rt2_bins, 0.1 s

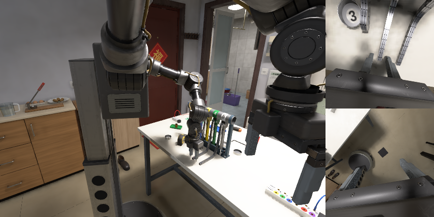R 344 -532 420, 0 0 -100, 0 -100 0, 110. L 406 48 26, 8 5 -100, 47 -88 0, 35. Base. Camera 115 -745 623, 12 94 -33, 99 -12 0

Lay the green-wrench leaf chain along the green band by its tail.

0 128 128 128 128 128 128 0 128 128 125 128 128 128 173 128 128 128
